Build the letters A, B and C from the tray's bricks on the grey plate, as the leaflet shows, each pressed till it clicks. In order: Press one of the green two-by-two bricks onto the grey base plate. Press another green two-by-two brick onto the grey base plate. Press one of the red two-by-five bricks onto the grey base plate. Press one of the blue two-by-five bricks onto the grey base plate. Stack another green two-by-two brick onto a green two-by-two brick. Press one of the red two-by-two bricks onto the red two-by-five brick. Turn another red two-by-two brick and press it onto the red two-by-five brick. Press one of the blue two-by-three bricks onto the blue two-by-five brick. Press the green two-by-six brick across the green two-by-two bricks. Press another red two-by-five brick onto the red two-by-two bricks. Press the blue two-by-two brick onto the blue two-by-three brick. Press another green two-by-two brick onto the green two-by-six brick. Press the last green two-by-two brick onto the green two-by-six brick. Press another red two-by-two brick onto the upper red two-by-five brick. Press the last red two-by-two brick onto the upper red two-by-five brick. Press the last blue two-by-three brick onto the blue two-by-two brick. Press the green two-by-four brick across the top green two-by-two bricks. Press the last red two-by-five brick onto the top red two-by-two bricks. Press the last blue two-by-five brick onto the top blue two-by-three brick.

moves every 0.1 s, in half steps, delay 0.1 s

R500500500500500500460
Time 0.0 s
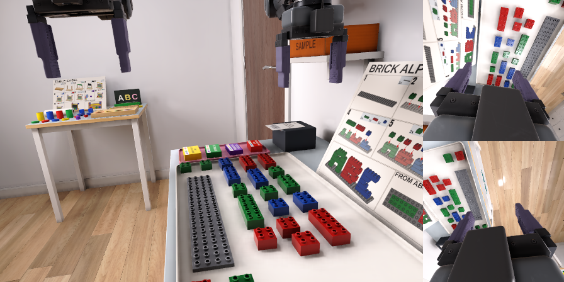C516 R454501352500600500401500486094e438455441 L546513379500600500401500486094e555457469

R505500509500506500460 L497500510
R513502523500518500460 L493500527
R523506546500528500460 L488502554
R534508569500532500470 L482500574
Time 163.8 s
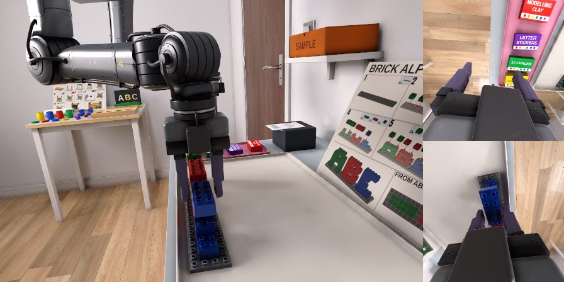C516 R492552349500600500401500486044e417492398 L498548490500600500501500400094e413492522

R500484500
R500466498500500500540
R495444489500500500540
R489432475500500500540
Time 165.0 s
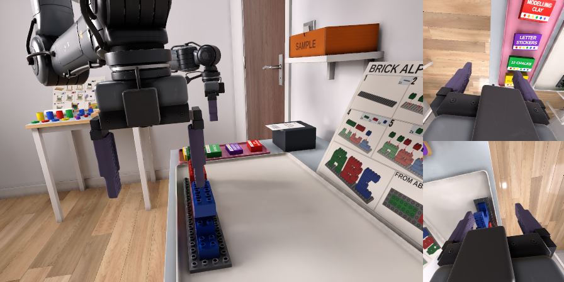C516 R480536325500600500401500487094e422493392 L498548490500600500501500400094e413492522

hold
hold
hold
hold
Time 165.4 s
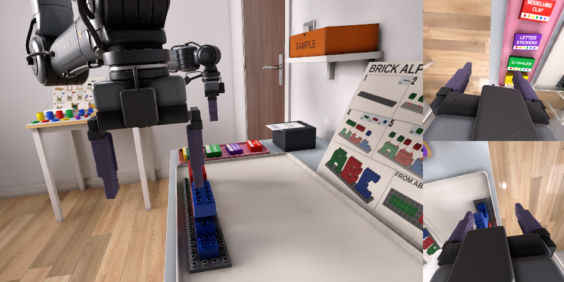C516 R480536325500600500401500486094e422493392 L498548490500600500501500400094e413492522

hold
hold
hold
hold
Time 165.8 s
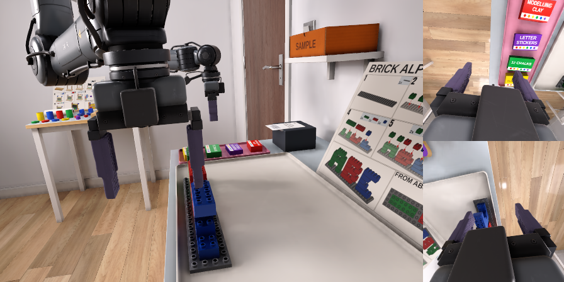C516 R480536325500600500401500486094e422493392 L498548490500600500501500400094e413492522

hold
hold
hold
hold
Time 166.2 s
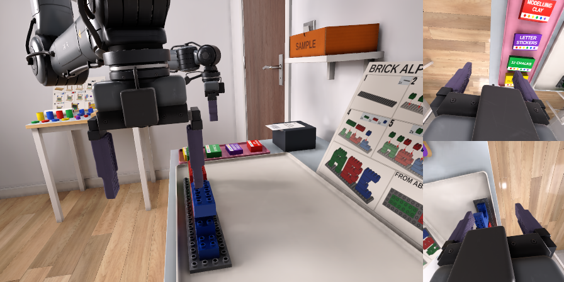C516 R480536325500600500401500487094e422493392 L498548490500600500501500400094e413492522

done
